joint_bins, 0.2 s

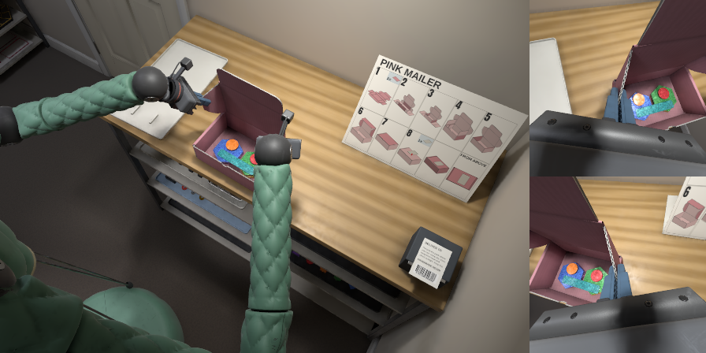R joints 12 45 -18 115 41 -66 6, 750 -342 178, 61 24 -76, 41 -91 5, 2. L joints 32 18 -50 109 15 -80 30, 756 -68 179, 60 -25 -76, -43 -90 -5, 2. Torso joints 915. Base. Camera 216 -647 1095, 40 27 -87, 54 -84 -2

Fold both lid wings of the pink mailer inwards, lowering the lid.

114 106 135 140 70 120 176 1 116 114 126 128 78 117 168 0 128 128 128 128
